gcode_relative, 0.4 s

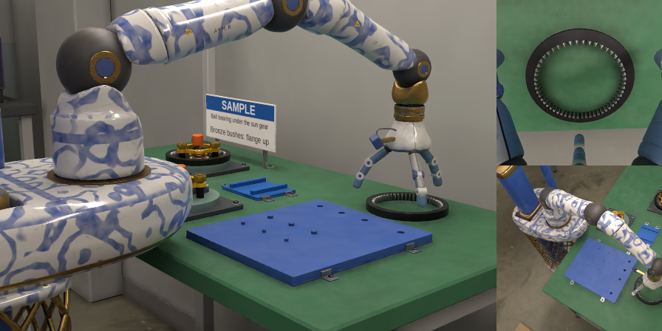R 675 -126 858, 0 0 -100, 57 82 0, 142, tips 0 -99 136, 86 49 135, -86 50 136. Base. Camera -453 -967 1223, 63 74 -22, 76 -65 0

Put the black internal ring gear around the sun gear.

G91 G1 X9.2 Y1.0 Z-10.4
